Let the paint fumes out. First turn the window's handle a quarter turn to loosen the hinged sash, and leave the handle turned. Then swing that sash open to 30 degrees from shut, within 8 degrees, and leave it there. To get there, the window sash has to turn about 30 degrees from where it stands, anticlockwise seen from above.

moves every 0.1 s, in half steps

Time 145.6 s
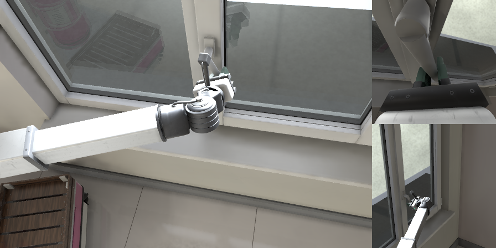C558 R507680403530534589589456486017e467666357

R543474490488500449500
R541470490488500447500
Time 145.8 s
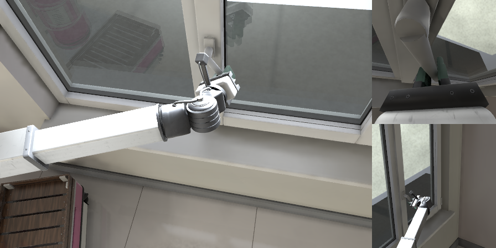C558 R509679402534532588583446488017e467665357

R539468490488500447500
R537464491488500449500
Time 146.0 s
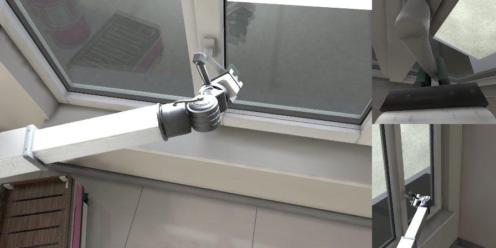C558 R512677402540529587572431490017e468664356

R535462491488500449500
R533458492488500449500
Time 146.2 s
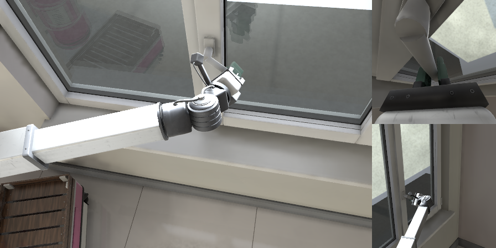C558 R515674401544526586561421493017e468664356

R531456492488500449500
R529454492488500449500
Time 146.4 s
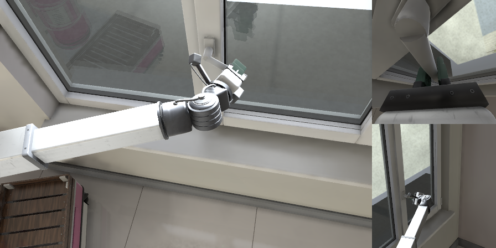C558 R517671401547523585549413496017e468663356

R526454495488500449500
R524452495488500451500
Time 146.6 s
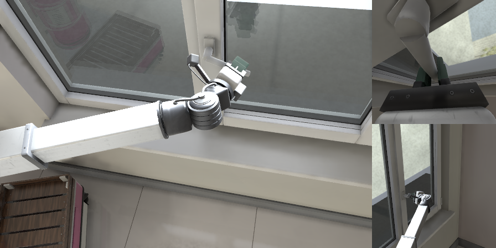C558 R518668400550518584536407499017e468662356

R520450496488500451500
R518448497488500451500
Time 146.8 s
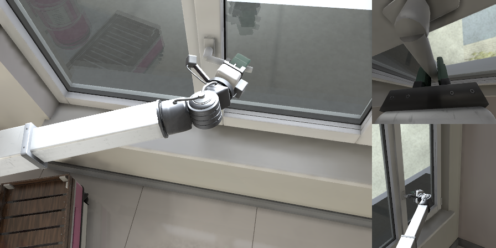C558 R519665400553514584522402502017e468661356

R514450497489500453500
R512456498493500465500
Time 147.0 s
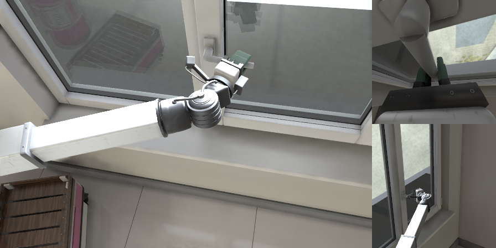C558 R520662400554509583509401505017e468660356

R510464498497500476500
R508470498
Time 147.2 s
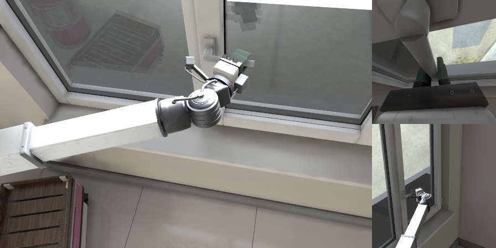C558 R520661400555508583505400506017e468659356

R508474498500500490500
hold
hold
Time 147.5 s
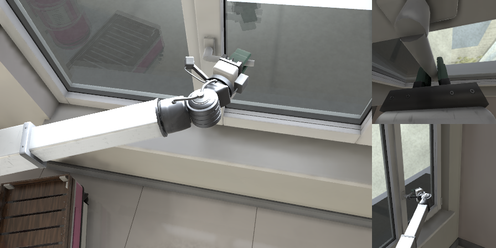C558 R520661400555508583504400506017e468659356

R502486491501498494500
R499494482499494494500
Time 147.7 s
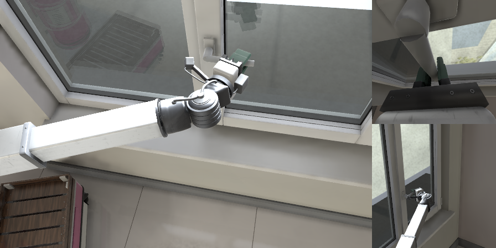C558 R520661399554508584504400506017e468659356

R494496460499490496500
R492496440502484498500
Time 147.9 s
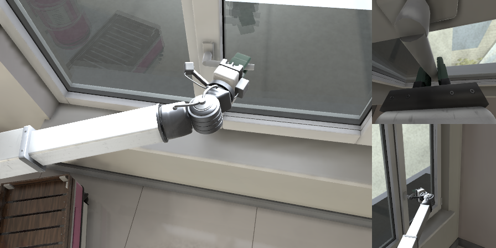C558 R519661395551508586504400506017e469660353

R492496416502478500500
R495496403502476502500
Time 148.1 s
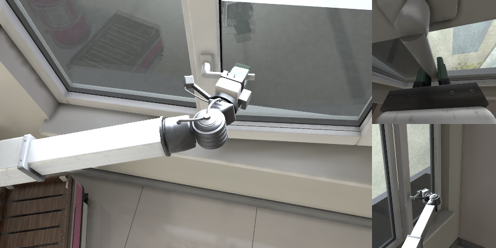C558 R518661386543507590503400507017e471660344

R500496396505474503500
R504496397505474505500
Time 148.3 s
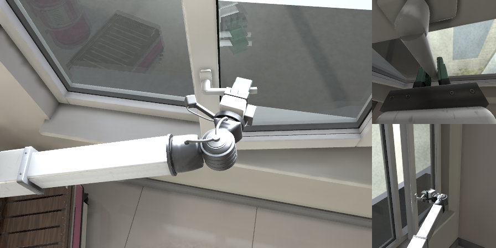C558 R518661378536507593503400507017e475660332

R511496398503476507500
R515496399504476509500
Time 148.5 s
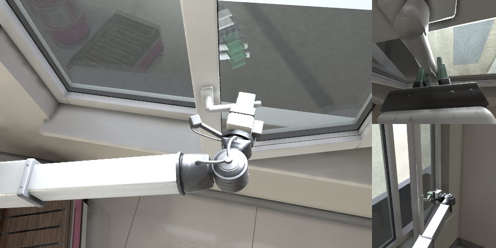C558 R518661364524507597503400507017e480660321

R520496402504478509500
R523496410502480510500
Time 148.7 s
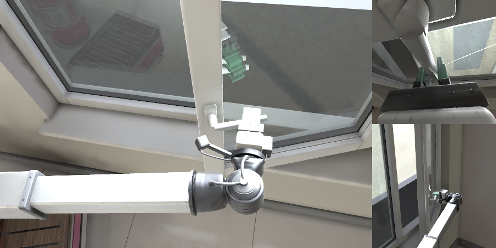C558 R520661354515507599502400507017e486660310

R522496426502484512500
R520496445502490512500
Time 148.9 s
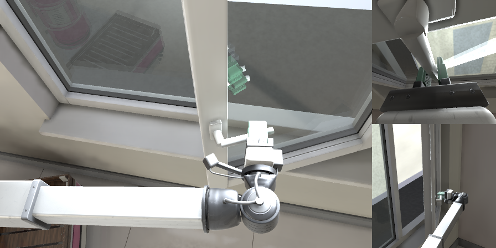C558 R522661346508507599502400507017e492660302

R516496466502496512500
R513498481500500512500
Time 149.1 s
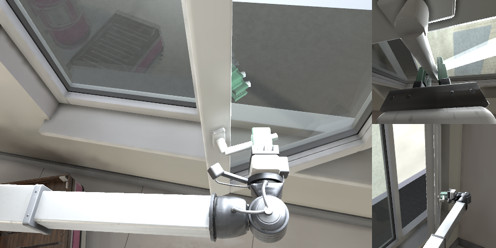C558 R523661343505507600502400507017e495660298

R509498492500502512500
hold
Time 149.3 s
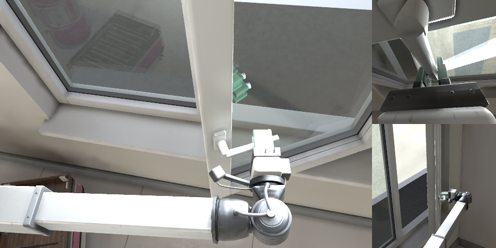C558 R523661342504507600502400507017e496660297

hold
hold
R504496501500504512540
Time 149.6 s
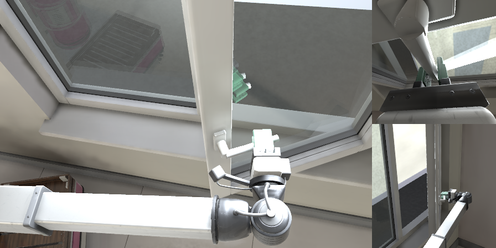C558 R523661342504507600502400507017e496660297

R506496499500504512540
R506496499500504512540
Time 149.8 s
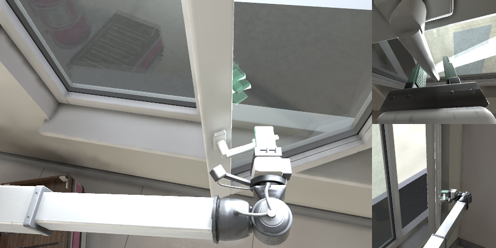C558 R524660342505507600504400506054e497659297

R502498498500504508540
R499498496501502504523
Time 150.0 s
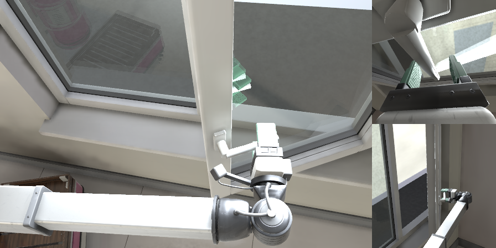C558 R524660342506507600506400506077e496659296

R498498492
R499498482
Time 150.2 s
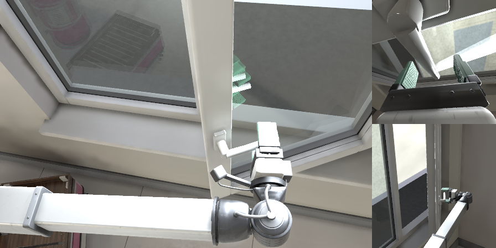C558 R524660341506506600506400506080e496659296

R496496470
R497494452
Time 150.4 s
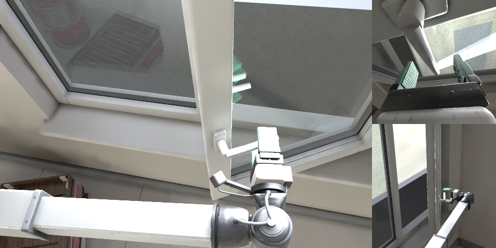C558 R524660337506506600507400506080e496659293

R496494438
R497494431
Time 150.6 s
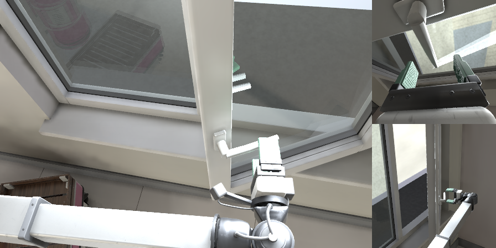C558 R523660330506506600507400506080e496659287

R495494434
R496494450
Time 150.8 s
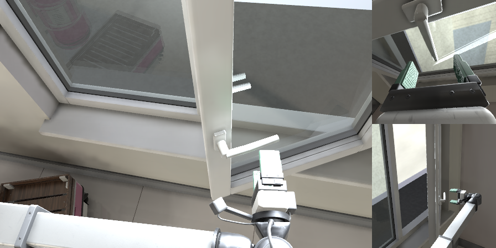C558 R523659323506506600507400506080e495659281

R497496466
R499498484
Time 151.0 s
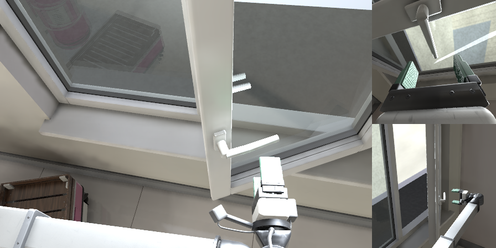C558 R523659320506506600507400506080e495658277

R499498494
hold
hold
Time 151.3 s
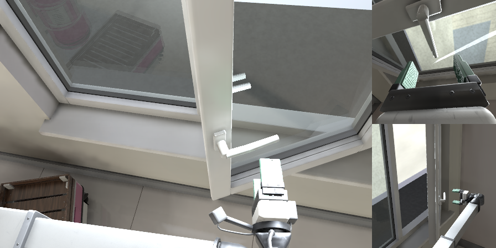C558 R523659320506506600507400506080e495658276

hold
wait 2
R501498504
